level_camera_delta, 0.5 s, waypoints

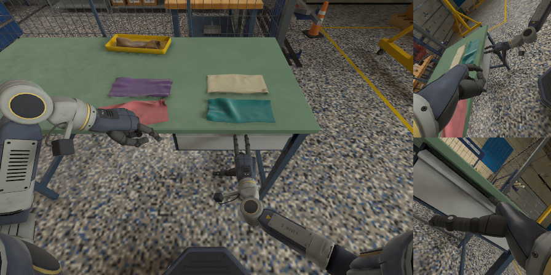R 122 645 388, 0 72 69, -1 -69 72, 73, tips 107 0 79, 26 143 98, 5 33 82, -17 143 99, -26 56 112. L -195 411 292, 5 100 2, -86 6 -50, 0, tips 33 -78 95, 28 -110 121, 6 -40 64, -10 -38 59, -22 -37 54. Base. Head 0 52. Camera 1374, 0 79 61, 100 0 0

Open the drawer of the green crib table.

R500498514500500500499t500500500i500502497m500500500r500500500l504502500 L500500500t500500500i500500500m500500500r500500500l499500501 B500500500
